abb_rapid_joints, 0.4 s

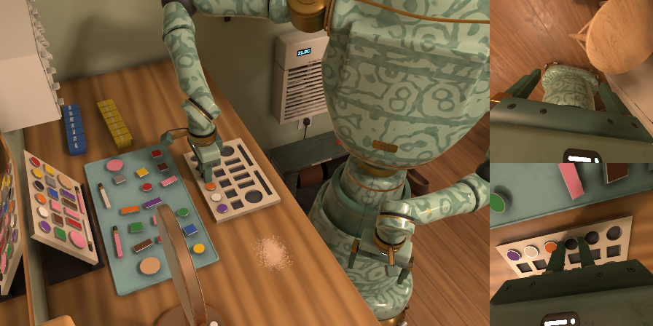R joints 60 86 -86 122 90 -75 106, 316 -409 825, -1 0 -100, -70 -71 1, 25. L joints 17 8 -45 94 51 -117 85, 346 59 686, 0 0 -100, 0 -100 0, 110. Torso joints 321. Base. Camera 1029 -32 1651, -67 -25 -70, -36 93 1
T_ROB_R: MoveAbsJ [60.3,86.4,-86.4,121.8,89.7,-74.8,106.2], vmax, fine, tool0;
T_ROB_R: g_MoveTo 24.9;
T_ROB_L: MoveAbsJ [17.1,7.5,-45.3,94.2,51.5,-117.5,85.2], vmax, fine, tool0;
T_ROB_L: g_MoveTo 110.0;
Set_torso [321.3];
Set_base [0.0,0.0,0.0];

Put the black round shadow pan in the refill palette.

T_ROB_R: MoveAbsJ [60.1,86.5,-86.5,121.8,89.6,-74.6,106.1], vmax, fine, tool0;
T_ROB_R: g_MoveTo 39.9;
Set_base [0.0,-0.2,0.0];
